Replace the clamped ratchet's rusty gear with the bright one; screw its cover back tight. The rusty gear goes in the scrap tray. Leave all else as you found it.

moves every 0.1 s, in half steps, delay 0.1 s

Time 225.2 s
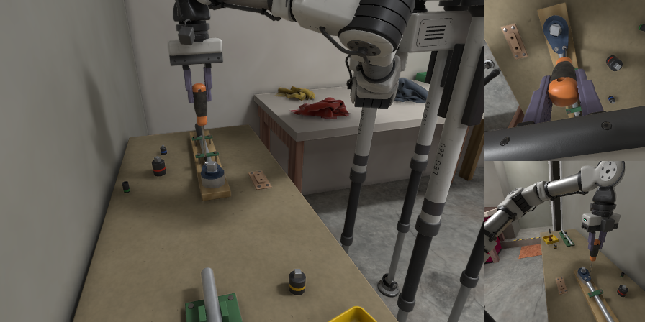C525 R474543422501600498402500479029e551502380

R503500500
R503502500
R501508501
R500512500
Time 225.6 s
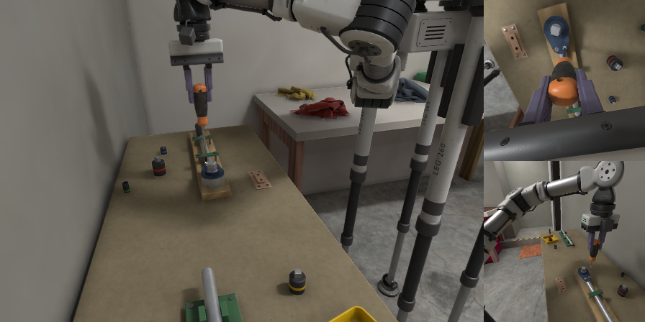C525 R474543422500600498402500479029e551502379

R500510500
hold
hold
R500506500501544499500
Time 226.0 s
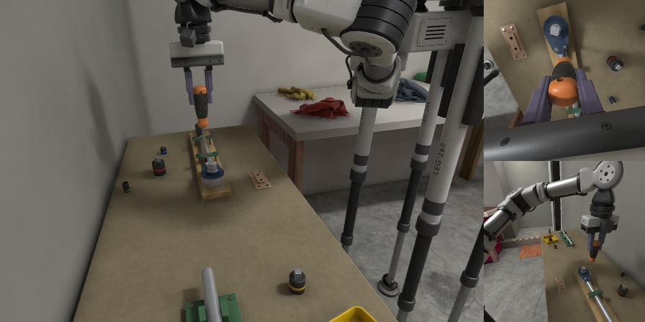C525 R474544422500600498402500479029e551502379

R500506500500590500500
R500506500500612500500e481546485
R500504500500614500500
R499504499500614500500
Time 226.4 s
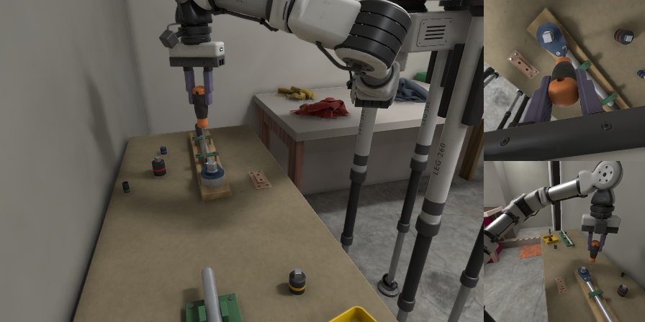C525 R474544422499600498407500537029e549507377

R500504500500616500500e494520494
R500504500500616500500
R500504500500616500500e500506497
R499504501500614500500e499504499
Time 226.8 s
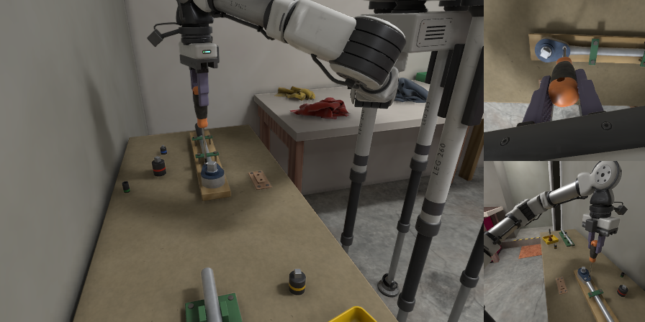C525 R474544422498600499463500593029e548513376

R500504500500614500500e503496500
R499504501500616500500e500502500
R500504500500616500500e497510497
R500504500500616500500e499504499
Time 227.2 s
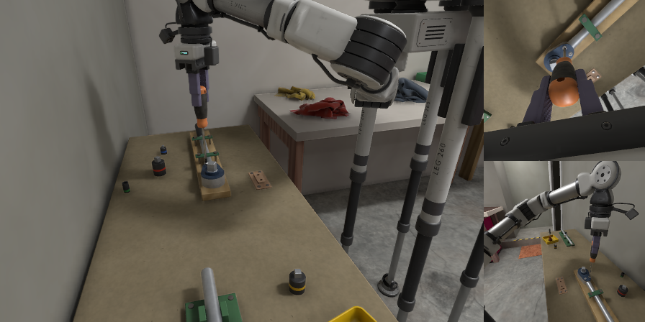C525 R474544422498600501542500591029e548513375

R500504500500614500500e499504499
R500504500500614500500e500500500
R500504500500614500500e497504500
R500504500500616500500e500494503
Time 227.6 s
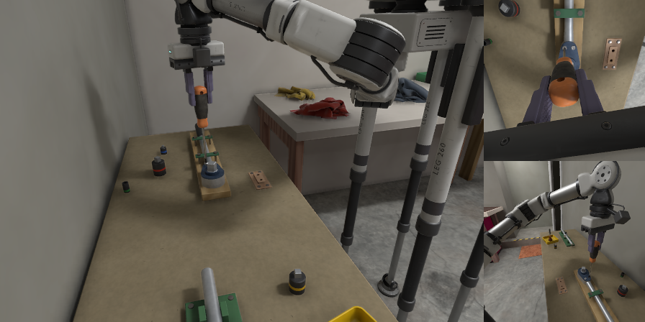C525 R474544422499600502595500533029e547514375

R501504501500616500500e496502501
R501504501500616500500e499496501
R500504500500614500500e496500501
R500504500501614499500e500494503
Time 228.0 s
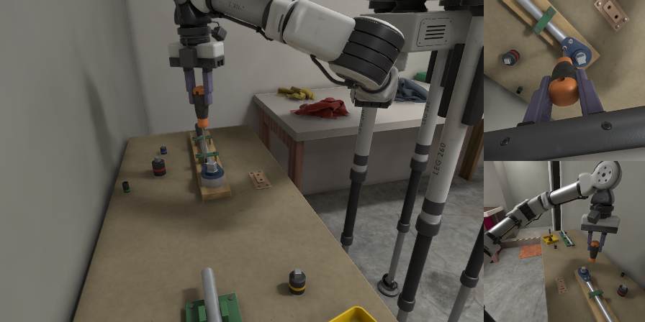C525 R475544422500600501593500463029e547513376

R500504500500616497500
R500504500499616499500e496502501
R500504500500608500500e497502500
R500504500501570499500
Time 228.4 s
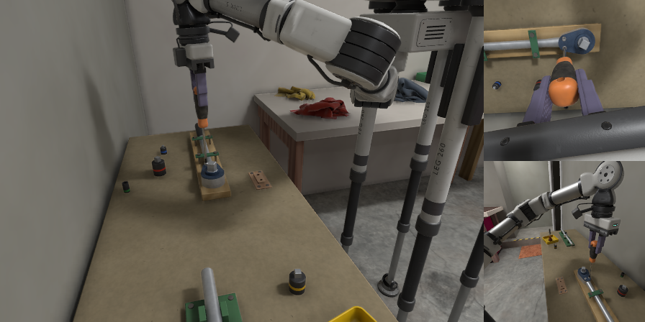C525 R474544422501600500528500404029e546513376

R500504500
hold
hold
R501496501500486500500
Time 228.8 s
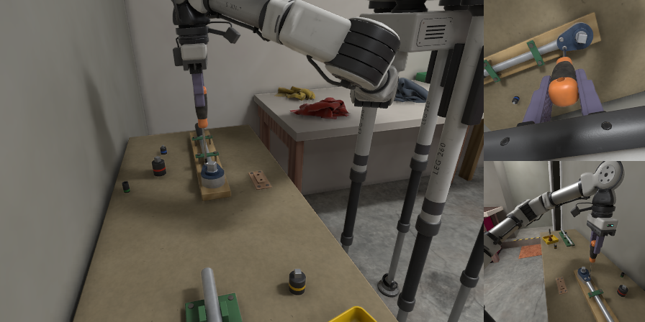C525 R474544422502600500508500400029e546513376

R501492501501464499500
R500490500501430499500
R500494500500402500500
R500498500500386500500e524456510
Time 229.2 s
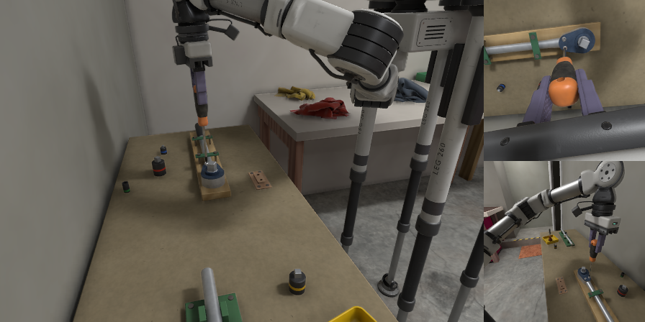C525 R474543422502600501541500409029e547511377

R500500500500384500500
R500498500500382500500e513482504
R500498500500382500500e503504497
R499500501501382501500e503504497
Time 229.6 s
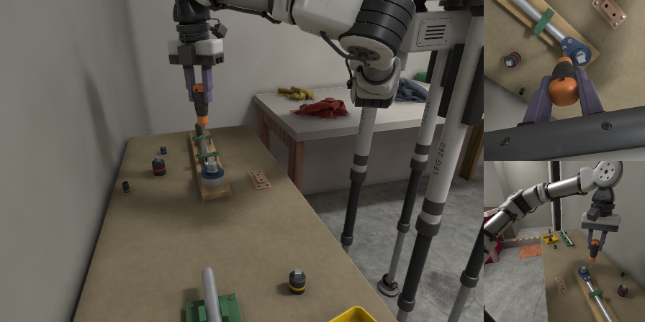C525 R475543423501600501595500469029e551503378

R500500500500382500500e504500499
R500500500500382500500e506496500
R499500499500384500500e500504497
R499500499501384501500e501500499
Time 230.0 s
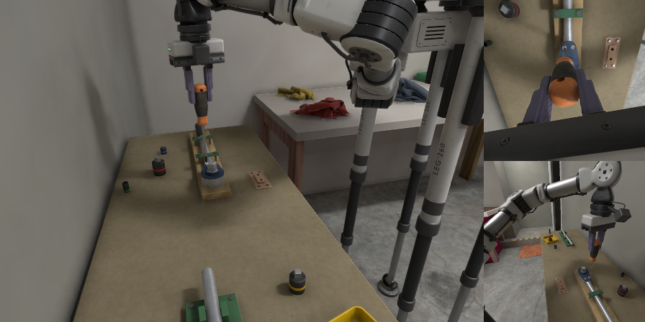C525 R474543422499600501587500550029e552504378

R500500500503382500500e500504497
R500500500501382499500e499504499
R500500500500382500500e499498501
R500500500500382500500e497502500
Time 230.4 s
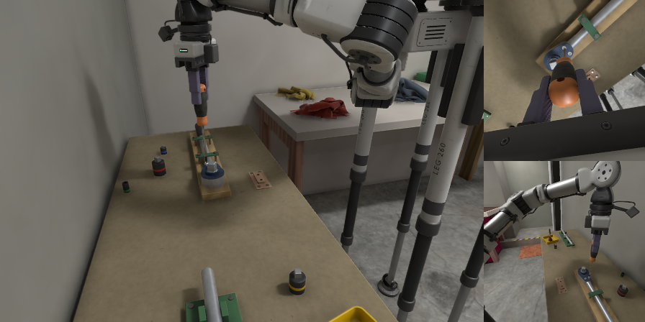C525 R474543422499600501522500598029e551505378

R500498500500382500500e501492504
R500500500500382500500e497500503
R500500500500382500500e497496503
R500500500501382499500e494502500
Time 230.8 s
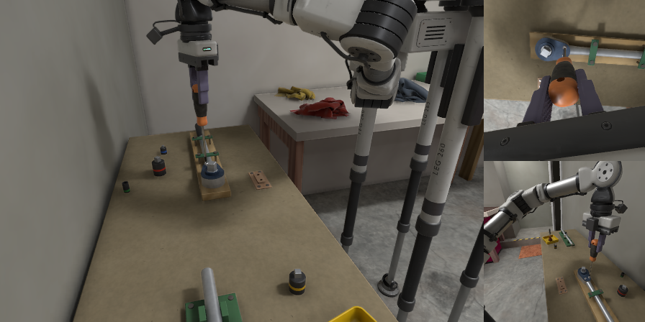C525 R474543422498600499442500581029e551504378

R501498499501382499500e499494504
R500500500500382500500e497500503
R500500500500390500500
R500500500500428500500
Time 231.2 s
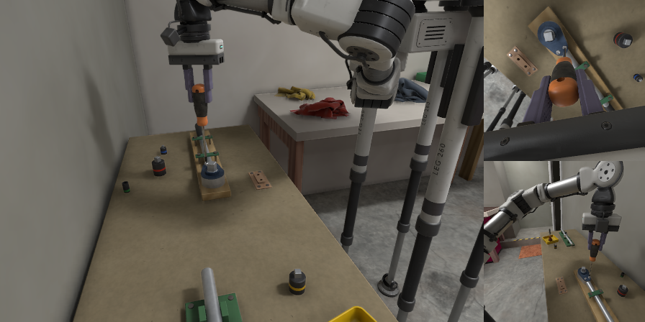C525 R474543422500600498401500512029e551504379

hold
hold
R500500500500500500500
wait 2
R500500500500488500500e491516494
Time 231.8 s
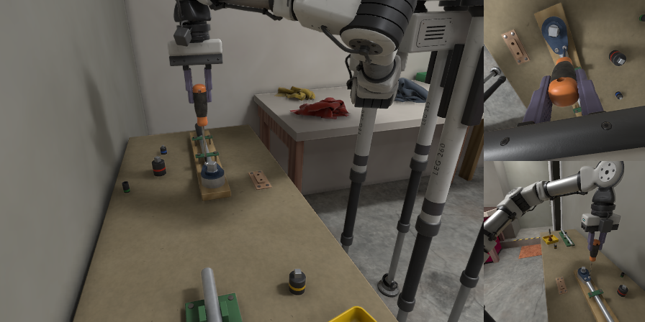C525 R474543422500600498401500490029e552501380

R500502500500478500500e487526490
R500506500500482500500
R500510500500500500500
R500508500500544500500
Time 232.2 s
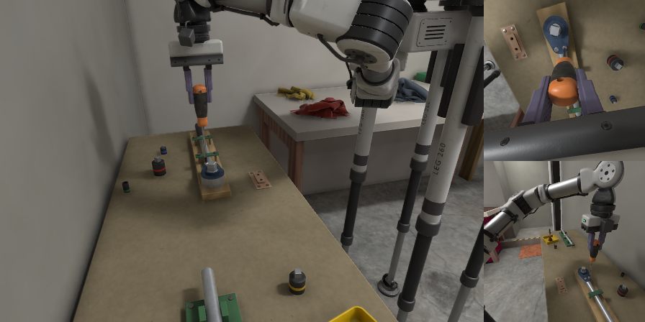C525 R474543422500600498402500480029e550505378

R500504500500586500500
R500502500500608500500
R500502500500614500500
R500502500500616500500
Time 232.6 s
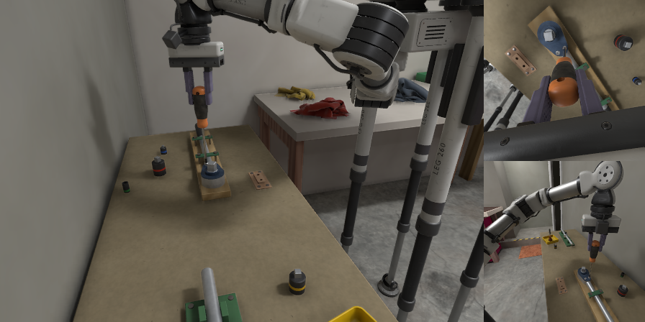C525 R474544422499600498404500528029e548509377

R500502500500614500500e494520494
R500502500500614500500e506494500
R500502500500614500500
R499502501500614500500e501502499
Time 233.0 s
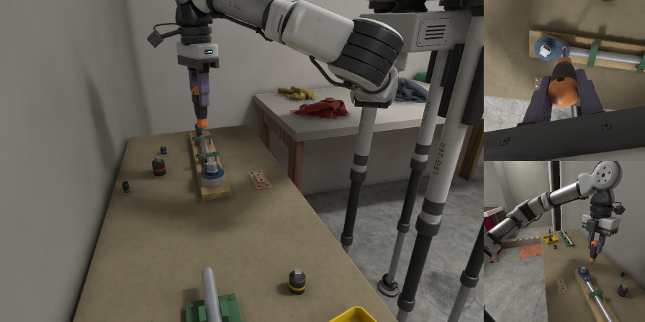C525 R474544422498600499454500589029e547513376

R499502501500614500500e500500500
R500502500500614500500e504498499
R500502500500614500500e501502499
R500502500500614500500e500500500
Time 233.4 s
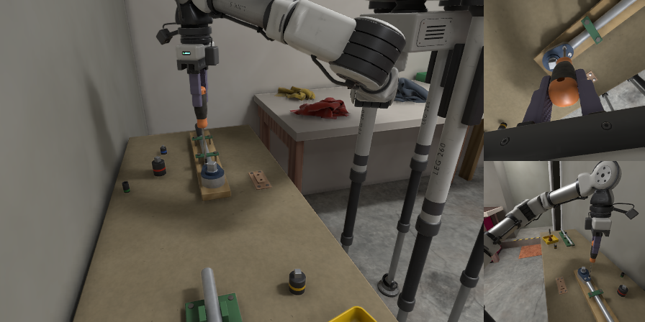C525 R474544422498600500533500594029e548513375

R500502503500614500500e500500500
R501502501500614500500e497504500
R500502500500614500500e497502500
R500502500500614500500e496502501
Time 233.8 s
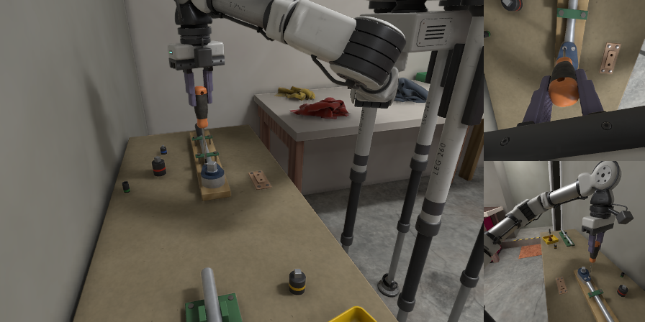C525 R474544422499600501591500541029e547513375

R500502500500614500500e499498501
R500502500500614500500e496502501
R500502500500614500500e499498501
R500502500500614500500e496502501
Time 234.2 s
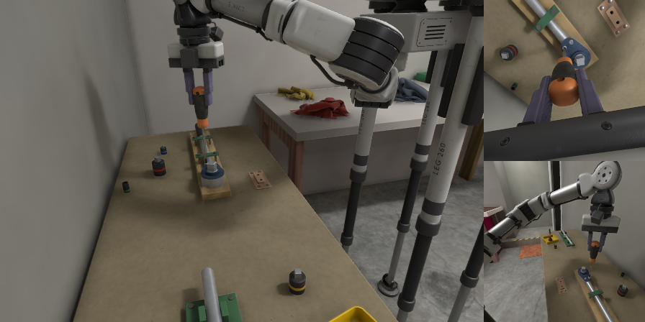C525 R474544422500600501593500463029e547513376

R500502500500614500500e500494503
R500502500500614500500
R500502500500606500500e499498501
R500502500500568500500e506488503
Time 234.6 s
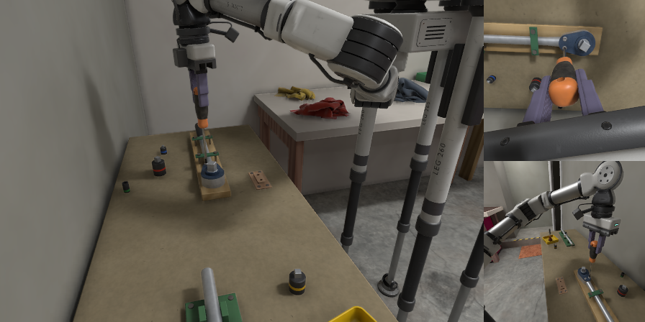C525 R474544422501600500537500407029e546513376

R500502500500528500500
hold
hold
R500496500501484499500
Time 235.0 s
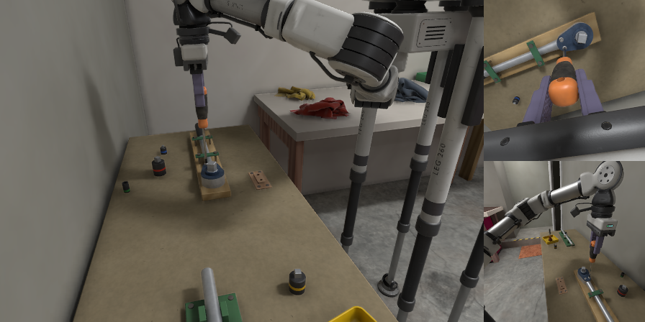C525 R474544422501600500507500400029e547512376

R500492500501462499500
R501492501500428500500
R501494501500402500500e520460508
R500498500500386500500
